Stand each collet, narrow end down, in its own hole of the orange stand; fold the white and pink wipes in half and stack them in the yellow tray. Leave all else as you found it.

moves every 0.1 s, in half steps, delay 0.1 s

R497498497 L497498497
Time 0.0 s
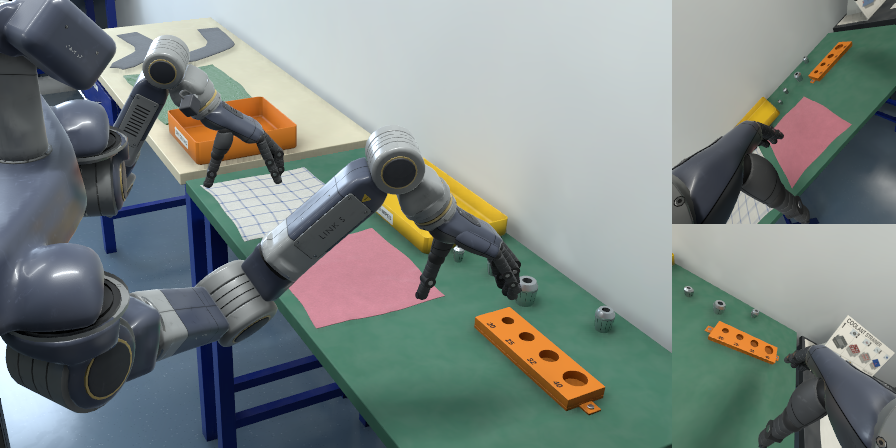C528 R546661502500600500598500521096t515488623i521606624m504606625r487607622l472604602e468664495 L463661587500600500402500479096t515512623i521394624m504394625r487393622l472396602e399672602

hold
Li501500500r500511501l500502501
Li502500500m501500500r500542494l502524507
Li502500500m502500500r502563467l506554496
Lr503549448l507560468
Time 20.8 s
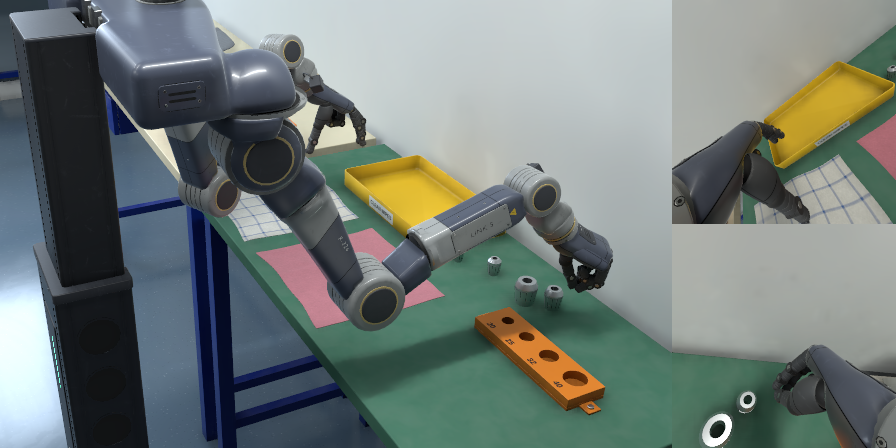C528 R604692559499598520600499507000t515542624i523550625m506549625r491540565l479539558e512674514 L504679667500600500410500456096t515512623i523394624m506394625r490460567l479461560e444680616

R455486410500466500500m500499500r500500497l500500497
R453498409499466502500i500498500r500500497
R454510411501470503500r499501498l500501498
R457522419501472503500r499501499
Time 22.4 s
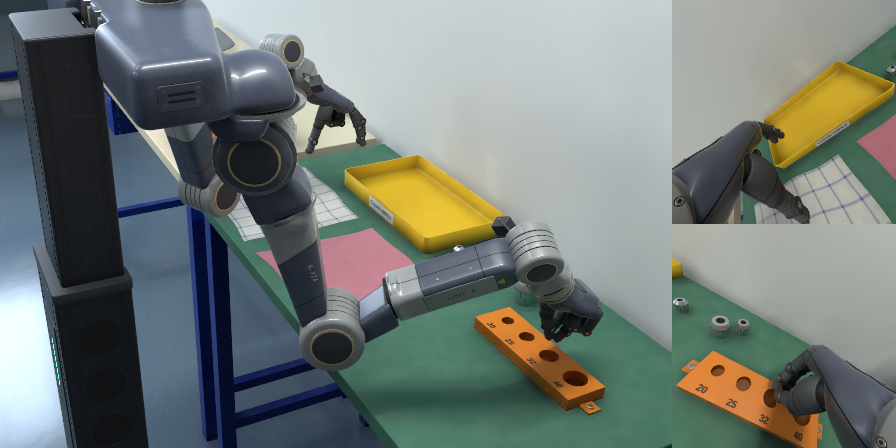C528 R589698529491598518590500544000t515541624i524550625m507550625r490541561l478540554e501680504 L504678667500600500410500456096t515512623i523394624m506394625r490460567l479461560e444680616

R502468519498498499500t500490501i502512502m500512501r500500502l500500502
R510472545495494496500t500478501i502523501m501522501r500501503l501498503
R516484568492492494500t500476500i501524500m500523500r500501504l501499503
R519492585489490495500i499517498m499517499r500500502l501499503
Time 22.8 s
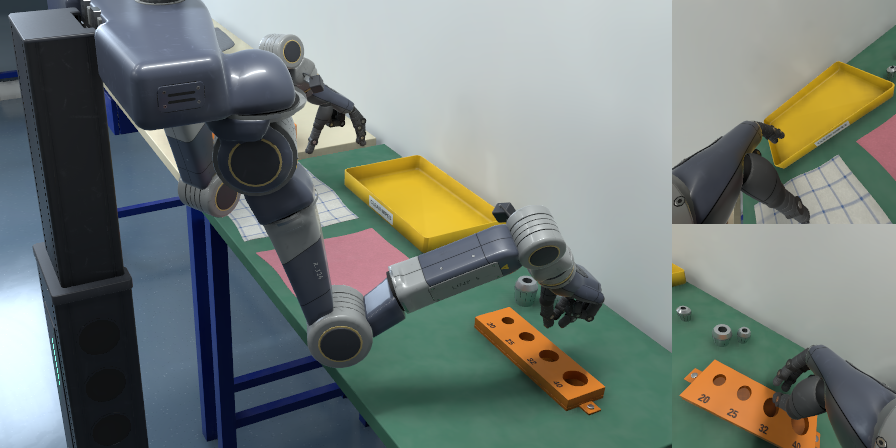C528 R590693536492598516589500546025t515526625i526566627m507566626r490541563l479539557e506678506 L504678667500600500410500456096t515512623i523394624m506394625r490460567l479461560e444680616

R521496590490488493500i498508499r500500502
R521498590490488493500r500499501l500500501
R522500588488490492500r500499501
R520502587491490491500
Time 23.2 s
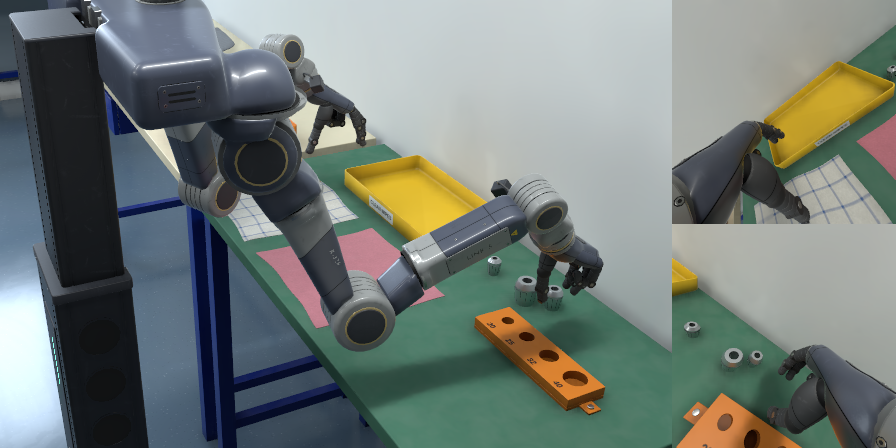C528 R596692556495600506584500554048t515515624i524578625m506578625r490541566l479539559e513674512 L504678667500600500410500456096t515512623i523394624m506394625r490460567l479461560e444680616

R517508579492490494500
R513520557494494495500
R507530532
R501520512501498498500
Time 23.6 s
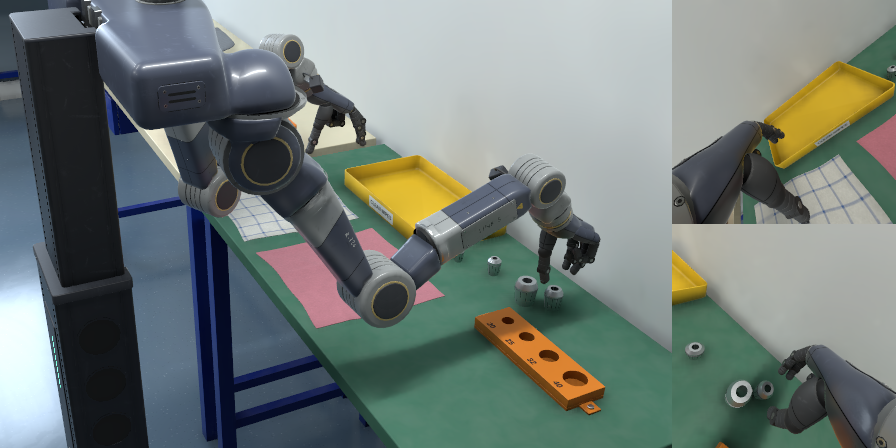C528 R600696571499600500581500559048t515515624i524578625m506578625r490540566l479539559e517670517 L504679667500600500410500456096t515512623i523394624m506394625r490460567l479461560e444680616

R499506502
hold
hold
R499510497t500504500i500496500m500496500
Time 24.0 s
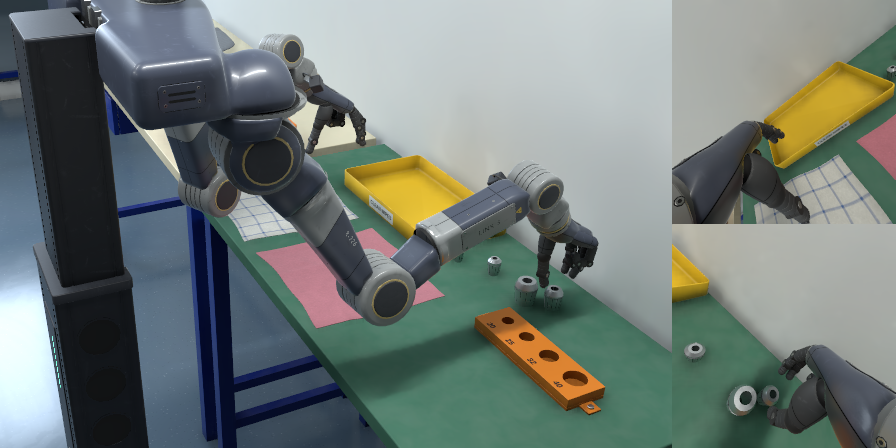C528 R600698572500600500581500559048t515515624i524578625m506578625r490540566l479539559e517670517 L504678667500600500410500456096t515512623i523394624m506394625r490460567l479461560e444680616

R497520496498502499500t500506500i500498500m500498500
R497526496t500503500i500497500m500498500
R498528499t500504500i500497500m500498500
R499526497t501510498i500494499m500494499r500500497l500501498
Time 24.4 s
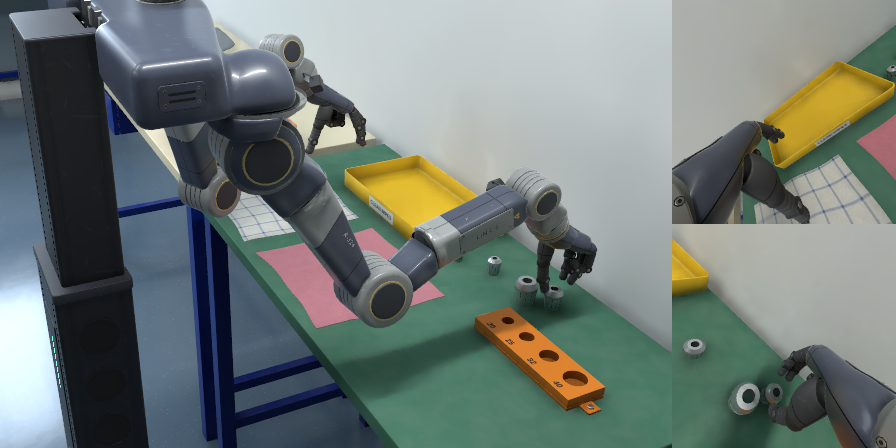C528 R600703572500600500581500559041t515519624i524575625m506576625r490540566l479539559e515671516 L504678667500600500410500456096t515512623i523394624m506394625r490460567l479461560e444680616

R499518497t500504500i500495500m500496500r500500501l500501500
Rt500498500i500496500m500496500r500500501l500500501
Rt500501500i500500501m501500500r500500501
Rt500511498i500496499m500496499r500500497l501500498
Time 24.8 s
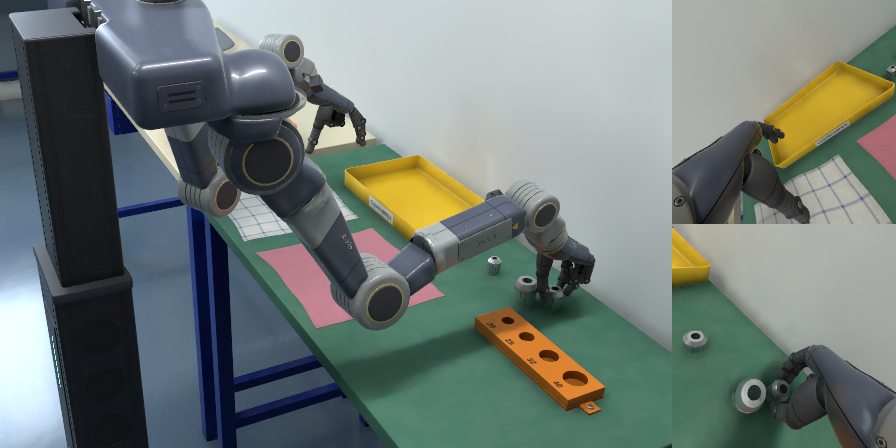C528 R600706572500600499581500559032t515523624i524569625m506570625r490540566l478539560e515672516 L504678667500600500410500456096t515512623i523394624m506394625r490460567l479461560e444680616

Rt501518496i499493498m500493498
Rt501519495i499491498m500492498r500500497l501501497
Rt502518495i499490498m500491498r500500497l501500497
R498496499t502518495i499489498r500500497l500500498
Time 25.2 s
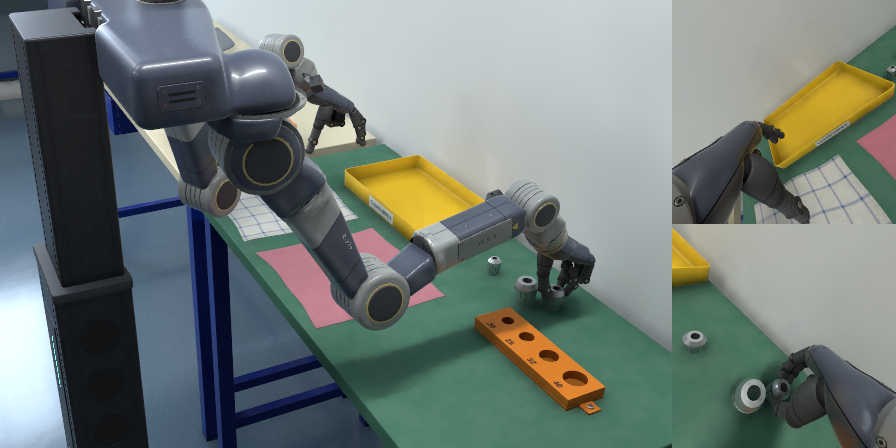C528 R600706572500600499581500559026t515528623i524569625m506569624r490540563l479540557e515672516 L504678667500600500410500456096t515512623i523394624m506394625r490460567l479461560e444680616

R497476496t502519495r500500497l500500498
R497452492500502500500t501512497i499493498m500494498r500500497l500500498
R492432474500506500500t501515496i498492498m500493498l500501498
R485424453500508500500t501514497m500494498r500501498l500501498
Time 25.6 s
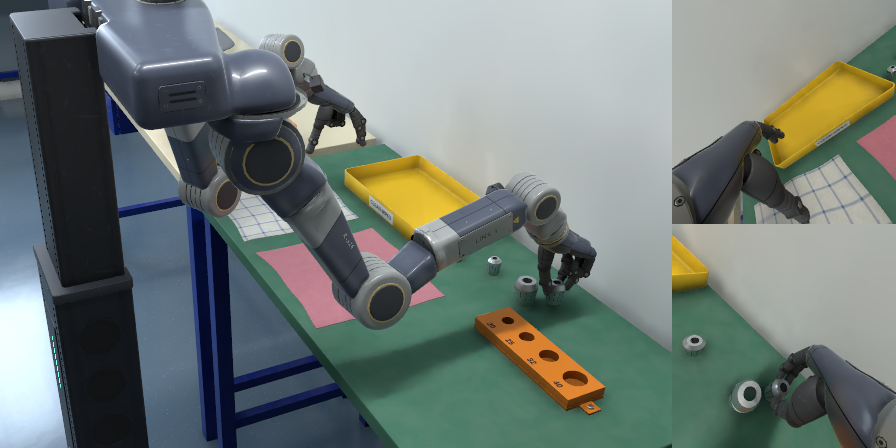C528 R600699570500600499582500558026t515527624i524568625m506568625r490540559l479540554e516671516 L504679667500600500410500456096t515512623i523394624m506394625r490460567l479461560e444680616

R476444424502510501500t502516495i499491497m499493497r500501498l500501498
R471472404502510501500t502518494i499490497m499492497
R470490395500510500500t502519494m500491497r500501499l500501499
R471498393499510502500
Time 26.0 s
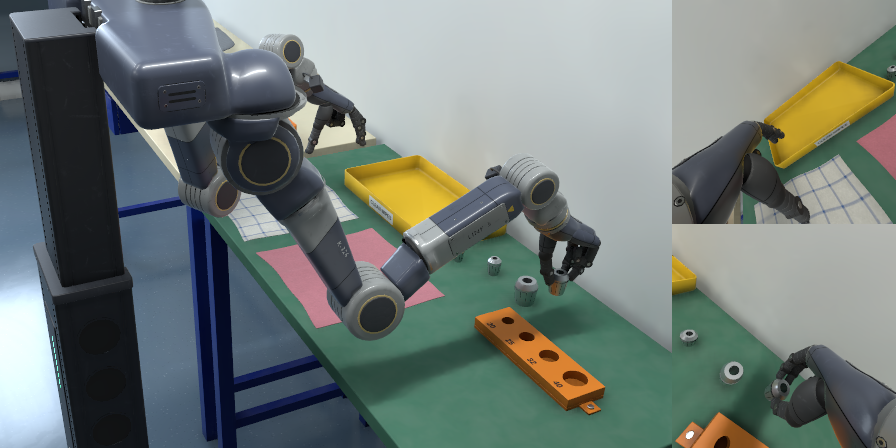C528 R595689553501600501586499551025t515528624i524568625m506568625r490541557l478541552e510676510 L504678667500600500410500456096t515512623i523394624m506394625r490460567l479461560e444680616

R470508397499510502500r499502499
R471518404499510502500
R479534432
R490544466500504500500
